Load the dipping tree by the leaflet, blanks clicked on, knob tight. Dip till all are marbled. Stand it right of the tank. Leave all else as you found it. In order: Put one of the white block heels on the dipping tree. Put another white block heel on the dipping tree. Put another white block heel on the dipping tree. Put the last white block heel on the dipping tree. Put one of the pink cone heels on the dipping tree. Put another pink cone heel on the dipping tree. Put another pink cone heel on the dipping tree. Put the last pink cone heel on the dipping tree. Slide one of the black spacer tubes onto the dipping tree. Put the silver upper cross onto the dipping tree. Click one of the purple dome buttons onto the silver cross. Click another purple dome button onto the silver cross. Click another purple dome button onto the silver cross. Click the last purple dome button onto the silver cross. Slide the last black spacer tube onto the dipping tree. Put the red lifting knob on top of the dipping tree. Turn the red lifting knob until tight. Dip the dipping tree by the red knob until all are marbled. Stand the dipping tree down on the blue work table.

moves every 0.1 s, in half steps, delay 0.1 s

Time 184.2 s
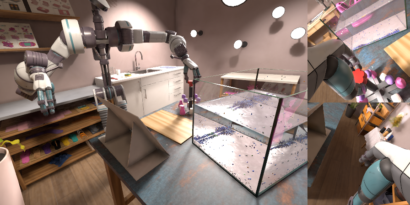C520 R368556412499600501546501411119t521486652i530630654m506630655e272551494 L568557510500600500437500577039t522472653i529412654m505413654e546468640

L499502504500548500500
L499500504500558500500t502463488i500525493m502514495
L499500504500558500500t503456484i500529490m502517494e500480500
L499500502500556500500t504452481i500532489m501519494e507474489
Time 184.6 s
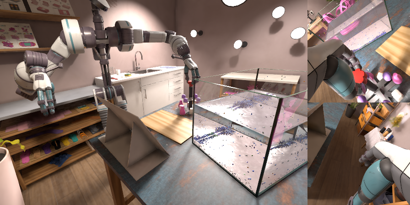C520 R368556412499600501546501411119t521486652i530630654m506630655e272551495 L568558510501600500465500594039t522471653i530412654m506412654e545466642

L501500502499554502500i499532489
L501500502499554502500m501519493
L501500502502554501500
L501500502502558501500
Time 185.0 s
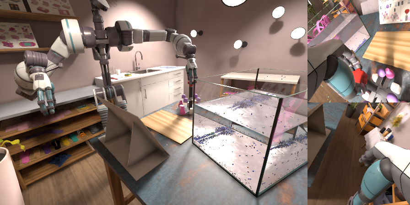C520 R368556412499600501546501411119t521486652i530630654m506630655e272551495 L567558510501600500504500600038t522471653i531413654m506412654e547465638

L503500503500562500500
L503500503499566502500
L503500503502576501500
L503500503502592501500
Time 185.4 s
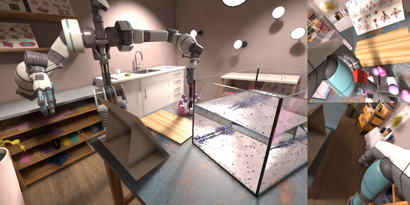C520 R368556412499600501546501411119t521486652i530630654m506630655e272551495 L568558511500600499548500588038t522471653i531413654m506412654e552467630

L505502504502604501500
L506502502502610501500
L506502502502610499500
L506502500502610499500e534512397
